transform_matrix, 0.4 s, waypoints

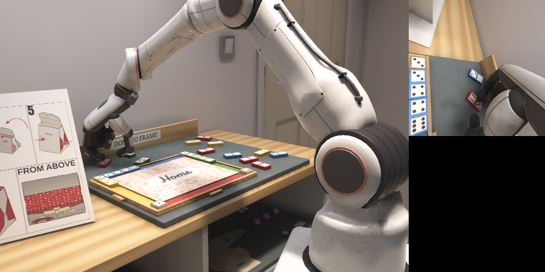R 740 -260 34, -3 -25 -97, 91 40 -13, 17, tips 24 39 154, 24 94 157, 9 62 105, -14 57 94, -31 55 85. Base. Camera 50 648 372, 39 -89 -24, -92 -40 -2
matrix: -0.420 0.907 -0.031 0.740 0.882 0.401 -0.247 -0.260 -0.212 -0.132 -0.968 0.034; gripper: 0.017; thumb: 0.024 0.039 0.154; index: 0.024 0.094 0.157; middle: 0.009 0.062 0.105; ring: -0.014 0.057 0.094; little: -0.031 0.055 0.085
base: 0.000 0.000 0.000

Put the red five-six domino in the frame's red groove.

matrix: -0.421 0.907 -0.030 0.739 0.882 0.401 -0.248 -0.261 -0.213 -0.131 -0.968 0.026; gripper: 0.018; middle: 0.009 0.062 0.106; ring: -0.014 0.057 0.093; little: -0.030 0.056 0.084
